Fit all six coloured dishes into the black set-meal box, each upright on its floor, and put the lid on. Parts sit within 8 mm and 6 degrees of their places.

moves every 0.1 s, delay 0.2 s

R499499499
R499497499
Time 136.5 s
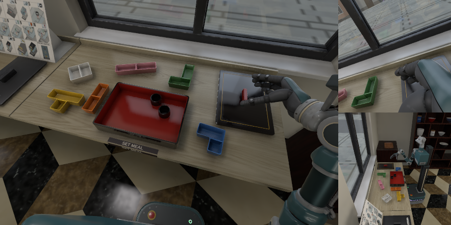C556 R560586326427550547554499584096t515488623i521606624m504606625r487607622l472604602e574630234 E508556

R499493499e500493499
R499486499e499486499
R498478499e500479499
R498473499e503476503
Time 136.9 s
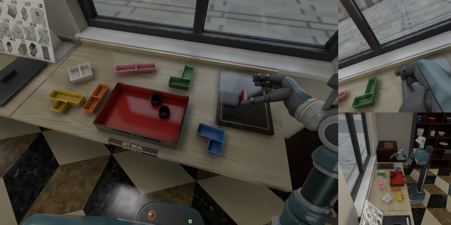C556 R560586326427550547554500584096t515488623i521606624m504606625r487607622l472604602e574630234 E508556

R499473500e503476503
R499474500e502477502
R499476499e501477500
R499477499e500477499
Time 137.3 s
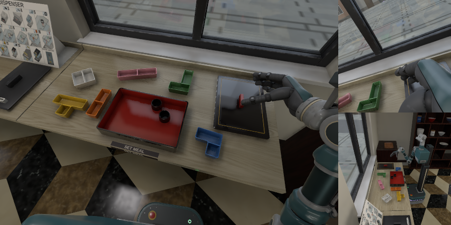C556 R560584327427550547554500584096t515488623i521606624m504606625r487607622l472604602e575630236 E508556

R499478499e499478498
R499478499e499478498
R499477499e500478499
R499477499e500478500
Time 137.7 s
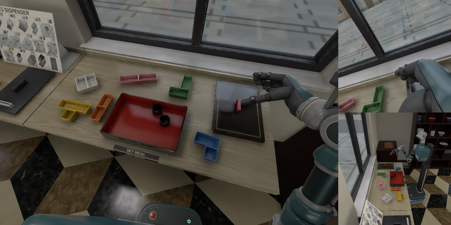C556 R560585326427550547554500584096t515488623i521606624m504606625r487607622l472604602e575630236 E508556

R499478499e500478499
R498478499e500478499
R498479499e499479498
R498484499e496481495
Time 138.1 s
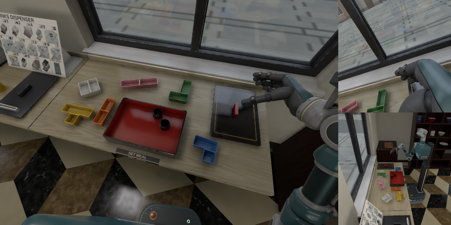C556 R560585326427550547554500584096t515488623i521606624m504606625r487607622l472604602e575630235 E508556

R499492499e496488494
hold
hold
hold
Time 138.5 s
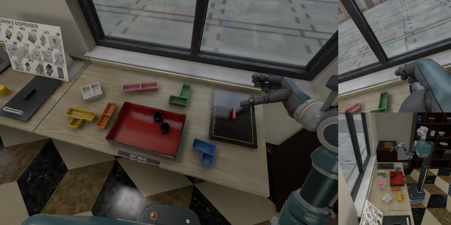C556 R560587326427550547554500584096t515488623i521606624m504606625r487607622l472604602e574631234 E508556

hold
hold
B500501501
B502507503
B505516507
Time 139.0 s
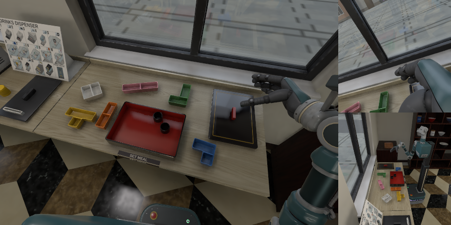C556 R560586326427550547554500584096t515488623i521606624m504606625r487607622l472604602e574630234 E508556

B509526511
B512536516
B514544520
B516552524
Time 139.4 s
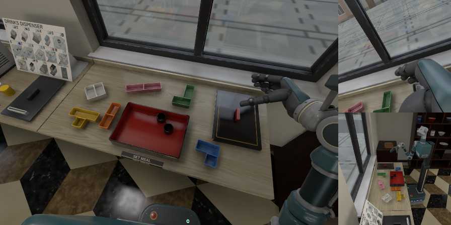C556 R560586327427550547554499584096t515488623i521606624m504606625r487607622l472604602e571630236 E508556

B518558527
B519564529
B520568530
B521570531
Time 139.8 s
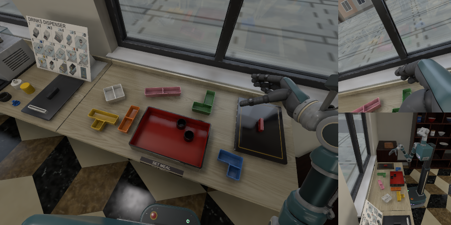C556 R560586327427550547554500584096t515488623i521606624m504606625r487607622l472604602e570630237 E508556

B522571532
B521571533
B521570532
B520567530
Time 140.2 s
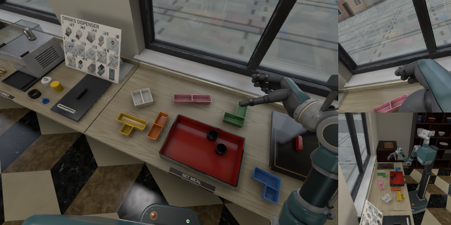C556 R560586326427550547554500584096t515488623i521606624m504606625r487607622l472604602e571630237 E508556

B519562528
B517557526
B516550523
B514542519
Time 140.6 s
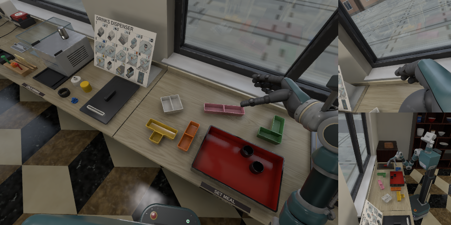C556 R561586326427550547554500584096t515488623i521606624m504606625r487607622l472604602e572630235 E508556

B511533515
B508524511
B505515507
hold
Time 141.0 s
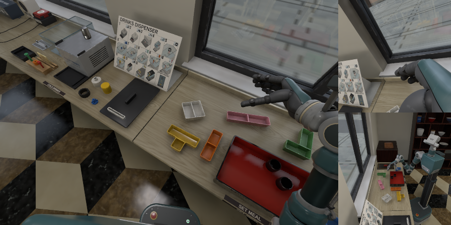C556 R561586326427550547554500584096t515488623i521606624m504606625r487607622l472604602e574630234 E508556

hold
hold
hold
hold
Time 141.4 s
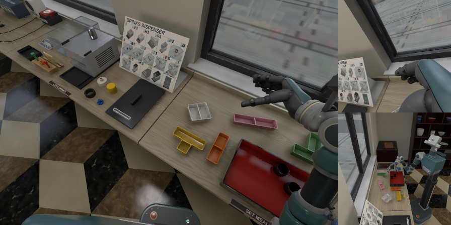C556 R561586326427550547554500584096t515488623i521606624m504606625r487607622l472604602e574630234 E508556

hold
E488500
E462500
E427500
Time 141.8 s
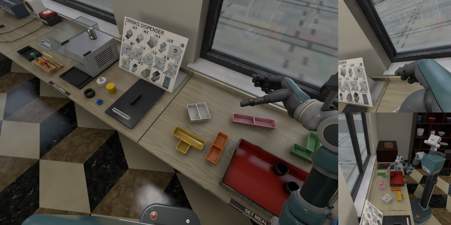C556 R560586326427550547554500584096t515488623i521606624m504606625r487607622l472604602e574630234 E508556

E397500
E382500
E388500
E414500
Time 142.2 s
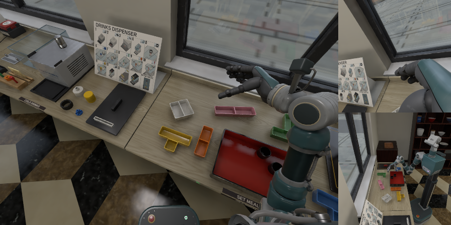C556 R532586339417550525528500596096t515488623i521606624m504606625r487607622l472604602e570630255 E492556

hold
hold
hold
hold
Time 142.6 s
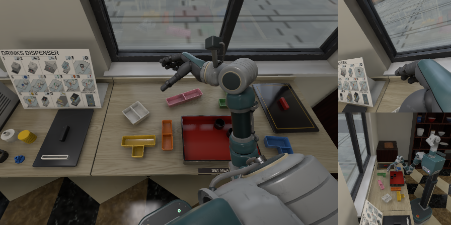C556 R493586344413550495494500600096t515488623i521606624m504606625r487607622l472604602e558630277 E472556

hold
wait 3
Ri501500500r500494501l500499500
Ri502500500m501500500r500467498l502482507
Rm502500500r502438474l505451500
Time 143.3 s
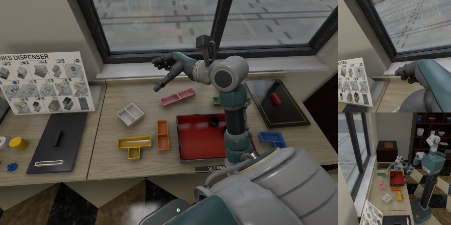C556 R491586344413550494492500600096t515488623i521606624m504606625r487606622l472604602e557630278 E471556

Ri502500500m502500500r502444453l507437475
Rr503468451l505455455
Rr502492471l503483458
Rr500499490l500499479
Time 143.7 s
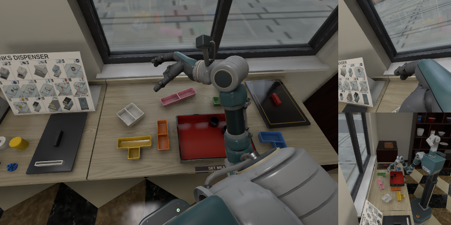C556 R491586344413550494492500600096t515488623i524605624m506606625r490541580l478539582e557630278 E471556

Rl501500496
R500499499t500505501i500492501m500495500r500501496l501500497
R500498499t500510501i500486501m500489500
R500497499t500511501i500486501m500488500
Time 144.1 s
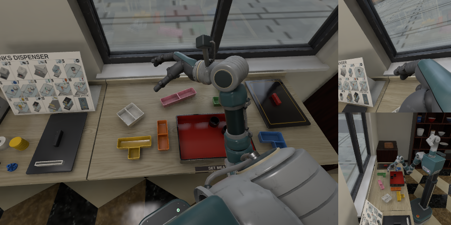C556 R491586344413550494492500600096t515489623i524603625m506605625r490540569l479538562e557630278 E471556

Rt500513500i500489500m500488500
Rt500512500i500489500m500488500
Rt500513500i500489500m500488500
Rt500513500i500489500m500488500
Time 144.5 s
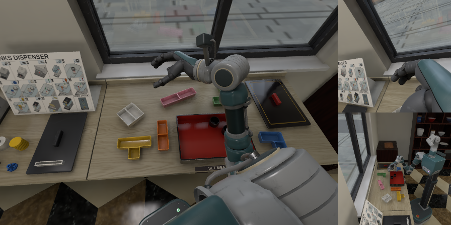C556 R491586344413550494492500600069t515504624i524586626m506590625r490540566l479539559e557630279 E471556

Rt500512500i500488500m500488500
Rt500510500i500488500m500488500
R499499497t500509500i500487500m500488500
R500499497t500509500i500494500m500488500
